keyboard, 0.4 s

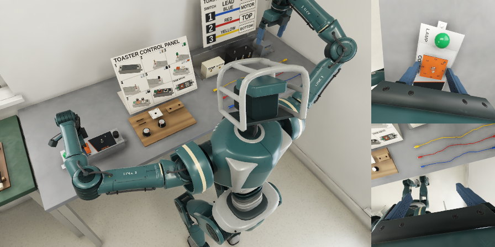R 376 585 936, 0 100 0, 86 0 51, 110. L -424 948 592, 0 100 0, -53 -1 85, 66. Base. Camera 1016, 3 78 62, 100 -4 0

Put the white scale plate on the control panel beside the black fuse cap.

L> r4 z6
